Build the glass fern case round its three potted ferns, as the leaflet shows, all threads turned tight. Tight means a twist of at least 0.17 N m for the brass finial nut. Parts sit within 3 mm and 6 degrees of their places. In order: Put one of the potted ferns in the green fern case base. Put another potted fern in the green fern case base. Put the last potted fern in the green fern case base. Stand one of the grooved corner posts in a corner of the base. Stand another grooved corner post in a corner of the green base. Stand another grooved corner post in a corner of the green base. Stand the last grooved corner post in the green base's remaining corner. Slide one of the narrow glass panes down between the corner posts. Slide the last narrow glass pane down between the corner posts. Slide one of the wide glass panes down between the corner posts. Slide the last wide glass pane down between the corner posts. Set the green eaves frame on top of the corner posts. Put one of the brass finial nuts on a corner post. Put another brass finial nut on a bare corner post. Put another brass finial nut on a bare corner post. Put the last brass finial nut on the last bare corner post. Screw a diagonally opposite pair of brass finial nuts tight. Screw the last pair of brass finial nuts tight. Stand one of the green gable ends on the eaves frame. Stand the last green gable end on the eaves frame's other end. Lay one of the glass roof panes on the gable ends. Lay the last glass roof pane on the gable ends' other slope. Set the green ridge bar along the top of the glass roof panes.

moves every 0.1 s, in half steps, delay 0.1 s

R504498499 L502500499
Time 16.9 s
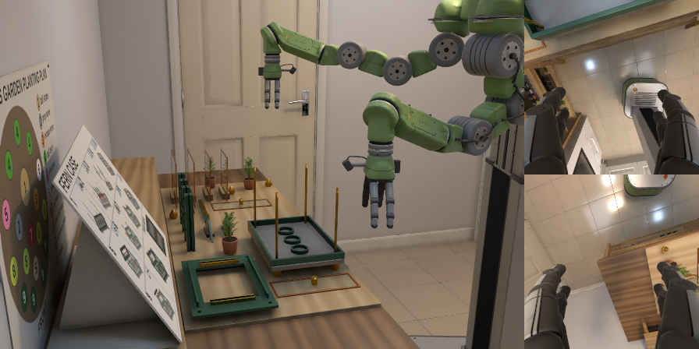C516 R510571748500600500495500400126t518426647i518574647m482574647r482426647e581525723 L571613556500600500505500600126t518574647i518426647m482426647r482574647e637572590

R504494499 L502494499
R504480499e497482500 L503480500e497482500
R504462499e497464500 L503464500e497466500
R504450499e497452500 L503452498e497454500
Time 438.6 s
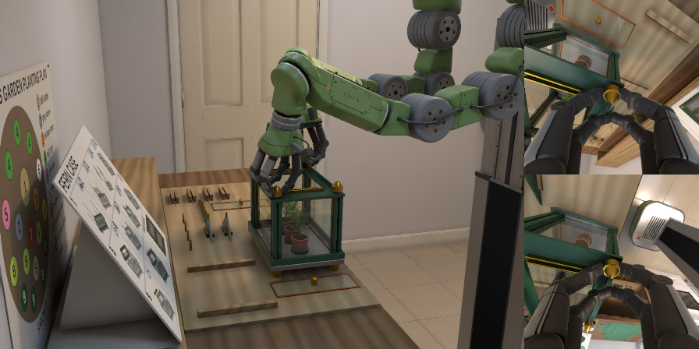C516 R531586577515596475585500552016t518484645i518516646m482504641r482494642e589546625 L504586522483596523420500440017t519516646i518484646m482495641r482505641e587549528

R500498500500522500500i499458473 Li507544470
R500498500500522500500 Li507544470
Li507544470
Li507544470
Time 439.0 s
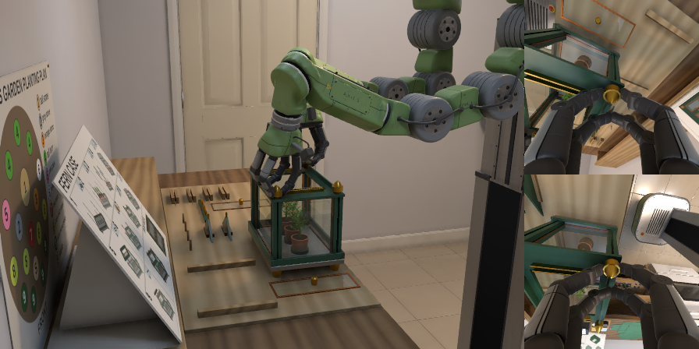C516 R530586577512596473592499540016t517484646i518516646m482504641r482494642e590548625 L504586522483596523420500440017t519516646i518484646m482495641r482505641e587549528

Ri499458473 Li507544470
Ri499458473 Li508544469
Ri499458473 Li508544469
Ri498458473 Li508544469
Ri498458473 Li508544469
Ri498458473 Li508544469
Ri498458474 Li508544469
R501496502i498458474 Li508544469
Ri498458474 Li508544469
Ri498458473 Li508544469
Ri498458473 Li508544469
Ri498458473 Li508544469
R501496502500508503500i498458473 Lt497471485i508544469
R500496500501516502500i497458474 Li508544469
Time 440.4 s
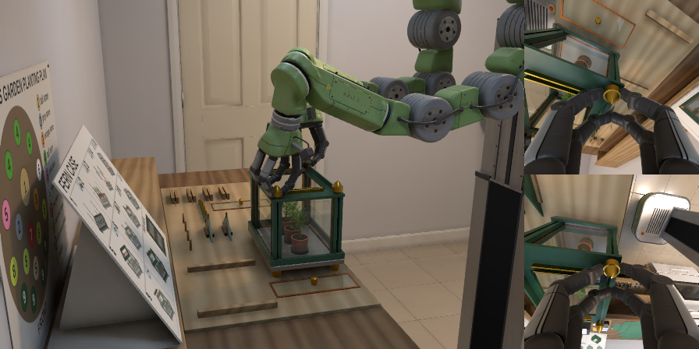C516 R530586577511596473592500538016t517484646i518517646m482504641r482494642e590549626 L504586522483596523420500440017t519516646i518484646m482495641r482505641e587549528

R500496500500520500500i497458473 Li509544469
R500496500500522500500t502530483i497458474 Li509544469
R500498500500518500500i497457474 Li509544469
R502498499500510500500i497457473 Lt499471485i509544469
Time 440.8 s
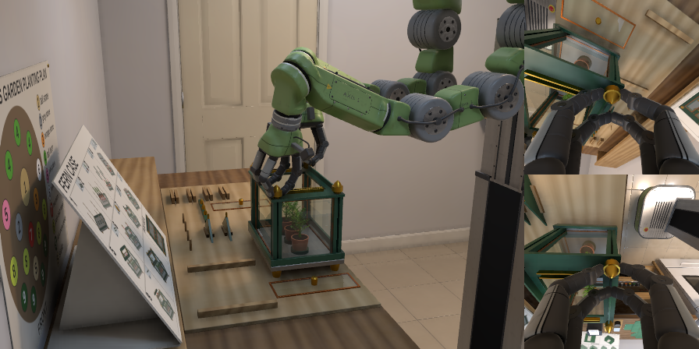C516 R529586577508596472596500527017t517484646i518517646m482504641r482494642e591550626 L505586522483596523420500440017t518517646i518484646m482495641r482505641e587549528

Ri497457473 Li509544469
Ri497457473 Li509544469
Ri497457473 Li509544469
Ri496457473 Li509544469
Ri496457473 Li509544469
Rt501516493i498476490m500484492r500516492 Lt499484494i503525488m500515492r500485492
Rt499500500i500499500m500499500r500501500 Lt500499500i500501500m500501500r500499500
Rt500499500i500501500m500501500r500499500 Lt500501500i500499500m500499500r500501500
Rt501499500i500501500 Lt500501500i500499500m500499500r500501500
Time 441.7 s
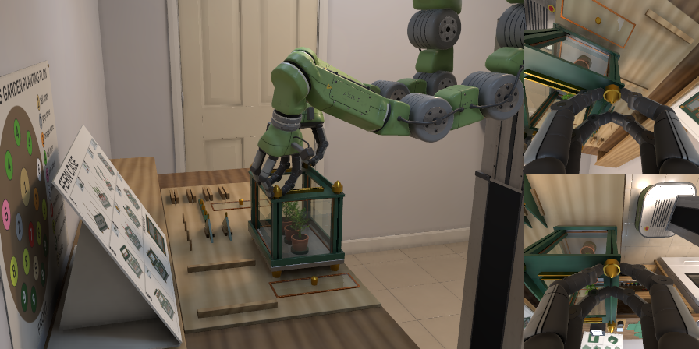C516 R529585577507596472597500525020t516482646i518519647m482505643r482493643e591551626 L505586522483596523419500441020t519518646i518482647m482494642r482506642e587549528

Rt501499499i500500499m500501499r500499499 Lt500501499i500499499m500499499r500501499
Rt500498500i500501500m500502500r500498500 Lt500502500i500498500m500498500r500502500
Rt500494500i500504500m500511502r500490502 Lt499506500i500494500m500490502r500510502
R502498503i500505500m500513503r500488503 Lt499506500i500494500m500487503r500513503
